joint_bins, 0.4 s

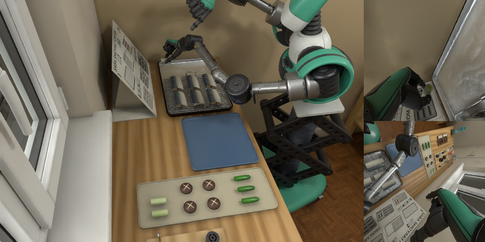R joints 124 10 -59 73 84 -98 -56, 535 33 419, 70 -22 -69, -16 88 -44, 72, tips 15 -12 123, 15 105 124, 6 43 74, -10 40 66, -21 40 59. L joints 82 -5 -67 64 39 -51 -24, 653 -192 86, 63 8 -77, -19 98 -6, 8, tips 15 -31 124, 15 -62 125, 7 -45 63, -10 -43 56, -22 -42 51. Torso joints 183. Base. Camera 524 1075 890, 3 -72 -70, -100 -4 0

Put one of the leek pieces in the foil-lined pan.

128 128 128 128 128 128 128 190 128 128 128 128 128 128 128 128 128 128 128 128 128 128 128 147 103 86 83 148 161 149 0 128 128 128 128 128 128 128 128 128 128 128 128 128 128 128 129 128 128 128
